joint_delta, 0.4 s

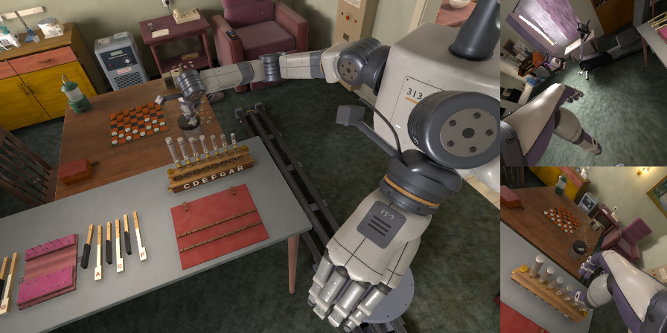R joints -2 68 15 93 30 -109 93, 382 -681 1150, 0 -1 -100, -28 -96 1, 31, tips 15 24 124, 23 70 125, 7 70 125, -10 40 66, -21 40 59. L joints 105 30 -72 97 72 -98 63, 572 88 1416, 0 0 -100, -100 0 0, 96, tips 15 12 123, 21 -106 124, 4 -106 125, -13 -107 122, -28 -104 102. Torso joints 897. Base. Camera 748 147 1816, -40 -55 -74, -74 67 -10

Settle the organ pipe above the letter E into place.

done
